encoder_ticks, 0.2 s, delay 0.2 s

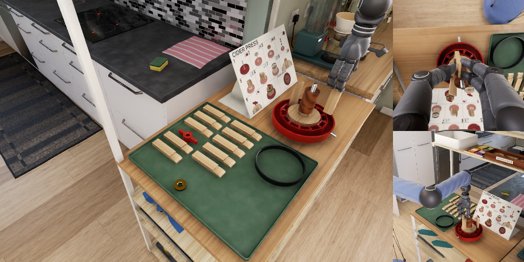R joints 97 69 -103 106 -84 2 28, 666 -532 238, -2 2 -100, -15 99 2, 5, tips 0 -15 176, 15 12 178, -15 12 178. Torso joints 903. Base. Camera 296 295 736, 61 -38 -69, -53 -85 -1
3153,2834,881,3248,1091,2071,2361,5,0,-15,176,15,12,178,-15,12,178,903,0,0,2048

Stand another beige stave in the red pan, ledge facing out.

3257,2727,697,3058,1174,2157,1976,0,0,-1,170,15,2,174,-15,2,173,899,0,0,2048
